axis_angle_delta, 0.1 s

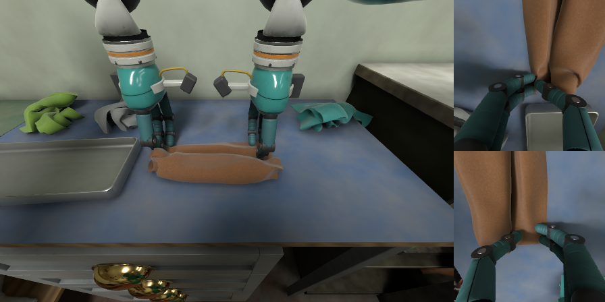R 433 -65 840, 0 0 -100, 100 1 0, 23, tips 0 -20 145, 12 17 147, -12 23 147. L 447 130 839, 0 0 -100, -100 0 0, 0, tips 0 17 144, 12 0 146, -12 3 145. Base. Head 0 43. Camera 191 0 1049, 73 0 -68, 0 -100 0

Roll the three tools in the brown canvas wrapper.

right position: -0.3 0.0 -0.2; rotation: 0.07 0.99 -0.10 0.3; gripper: 1.7; thumb: 0.0 0.4 0.0; index: 0.0 -0.5 0.0; middle: 0.0 -0.1 -0.1
left position: -0.1 0.0 -0.2; rotation: 0.47 0.88 -0.03 0.2; gripper: 0.0; thumb: 0.0 -0.2 -0.1; index: 0.0 0.3 -0.2; middle: 0.0 0.1 0.0
base: 0.0 0.0 0.0
